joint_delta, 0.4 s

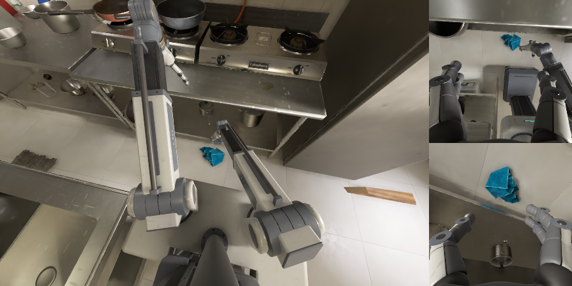R joints -26 62 224 2 -54 -92, 585 102 437, 11 8 -99, -46 89 3, 87, tips 0 -53 145, 12 51 147, -12 51 147. L joints 19 119 116 3 -112 72, 526 326 997, 12 0 -99, 0 -100 0, 126, tips 0 75 145, 12 -74 147, -12 -74 147. Torso joints 475. Camera 25 15 1427, 47 10 -88, 21 -98 0

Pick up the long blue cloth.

R499496503502507499501t500499500i500500500m500500500
